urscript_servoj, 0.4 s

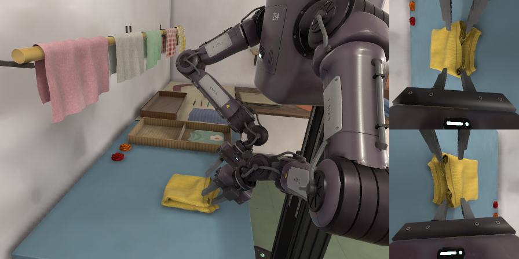R joints 62 10 -142 117 -13 -92 72, 240 -34 52, 67 10 -74, 74 -13 65, 31. L joints 22 51 -113 121 51 -40 -44, 260 75 53, 59 -34 -74, -74 13 -66, 34. Torso joints 825. Base. Camera 362 688 547, -6 -91 -40, -100 4 6
servoj([1.0807, 0.1773, -2.4841, 2.0496, -0.2288, -1.6077, 1.2636]) # right
rq_move(182) # right
servoj([0.3866, 0.8940, -1.9640, 2.1045, 0.8934, -0.6928, -0.7601]) # left
rq_move(177) # left
set_torso([0.825])
set_base([0.000, 0.000, 0.0000])

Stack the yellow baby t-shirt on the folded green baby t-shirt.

servoj([1.0664, 0.3537, -2.3584, 2.1602, -0.2563, -1.4764, 1.1515]) # right
rq_move(165) # right
servoj([0.4429, 0.9782, -1.8930, 2.2302, 0.5917, -0.8636, -0.5579]) # left
rq_move(166) # left
set_base([0.000, 0.000, 0.0005])
